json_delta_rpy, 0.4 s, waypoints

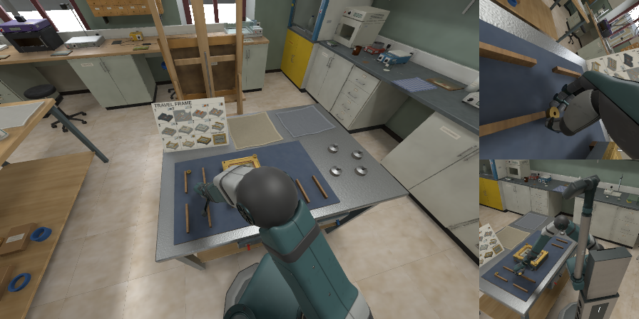R 200 569 39, 21 1 -98, -2 100 0, 18, tips 15 26 124, 24 59 126, 6 60 125. Base. Head 36 51. Camera 1 219 776, 51 37 -78, 59 -81 0

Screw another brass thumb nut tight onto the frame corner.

{"arm": {"position": {"x": 76.6, "y": 15.2, "z": 50.4}, "rotation": {"roll": 0.2, "pitch": 0.6, "yaw": -7.6}, "grip": 0.04, "thumb": {"thumb_x": 1.2, "thumb_y": 10.5, "thumb_z": -2.1}, "index": {"index_x": -1.3, "index_y": -6.7, "index_z": -2.1}, "middle": {"middle_x": -0.2, "middle_y": -4.0, "middle_z": -1.5}}, "base": {"forward": -0.1, "left": 0.0, "turn_left": 0.0}, "head": {"pan": 0.1, "tilt": 0.0}}
